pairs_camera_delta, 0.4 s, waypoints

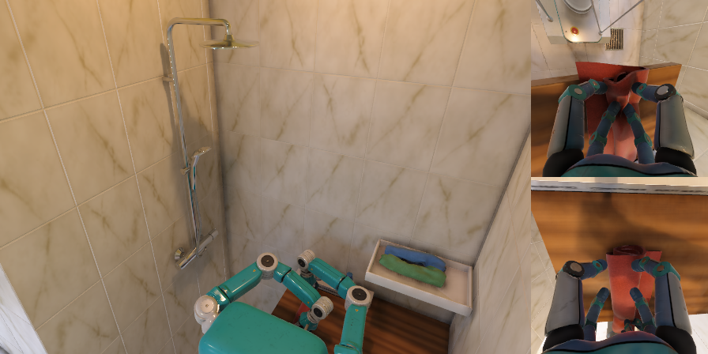R 205 567 1622, 8 89 46, 29 42 -86, 49, tips 0 -31 123, 31 0 123, 0 31 123, -31 0 123. L 156 683 1490, -36 70 62, -90 -10 -41, 25, tips 0 31 123, 31 0 123, 0 -7 123, -16 0 126. Base. Camera 1357, 0 -87 -49

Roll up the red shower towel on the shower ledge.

R: position x=-8 y=+1 z=+6 rotation rx=-1.5 ry=+1.5 rz=-2.6 grip=+4 thumb thumb_x=+0 thumb_y=-2 thumb_z=+1 index index_x=+3 index_y=+0 index_z=+1 middle middle_x=+0 middle_y=+2 middle_z=+1 ring ring_x=-2 ring_y=+0 ring_z=+1 | L: position x=-1 y=+0 z=+0 rotation rx=-0.1 ry=+0.1 rz=-0.1 grip=-2 thumb thumb_x=+0 thumb_y=+0 thumb_z=+0 index index_x=+0 index_y=+0 index_z=+0 middle middle_x=+0 middle_y=+2 middle_z=-1 ring ring_x=+8 ring_y=+0 ring_z=-3 | base forward=+0 left=+0 turn_left=+0.0
